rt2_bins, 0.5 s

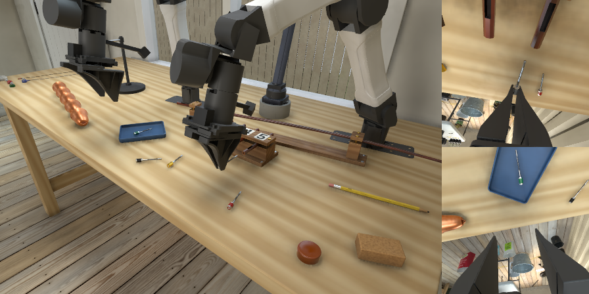R 398 -298 927, 24 -2 -97, 15 99 1, 60. L 425 56 849, 32 -4 -95, 14 99 0, 7. Camera 830 306 1152, -74 -46 -48, -53 85 0

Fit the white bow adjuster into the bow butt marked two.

0 128 128 128 128 128 128 49 124 55 128 126 127 127 255
